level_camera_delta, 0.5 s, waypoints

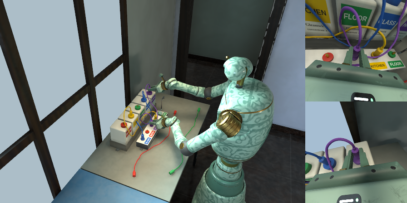R -3 1120 1739, -82 45 36, 40 0 92, 19. L 15 1258 1495, -71 45 55, 61 0 79, 19. Base. Camera 1346, 1 58 81, 100 -1 0

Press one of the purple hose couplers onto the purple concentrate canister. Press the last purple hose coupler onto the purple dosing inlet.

R500518500500500499481 L500515500500500499481 B500500500
